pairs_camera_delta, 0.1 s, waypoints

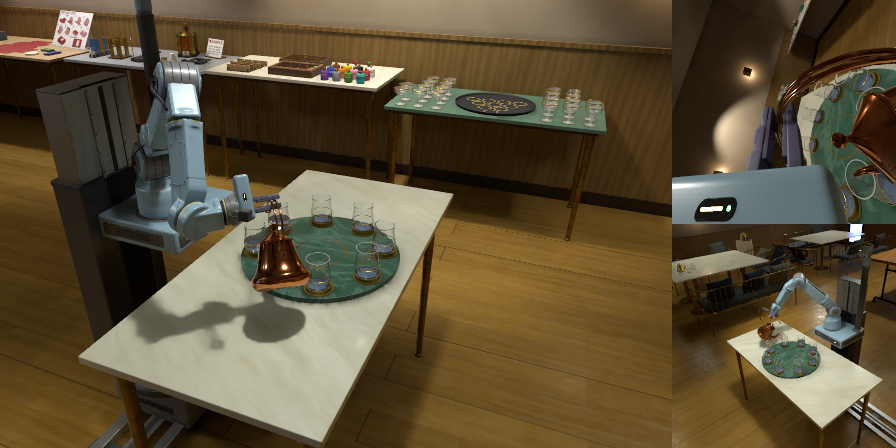R -142 -48 1248, 94 -18 28, 19 98 -1, 9. Base. Camera 827, 0 -88 -47

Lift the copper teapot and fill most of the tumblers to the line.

position x=-1 y=-2 z=+0 rotation rx=-6.1 ry=+0.6 rz=-1.6 grip=-9 | base forward=+0 left=+0 turn_left=+0.0
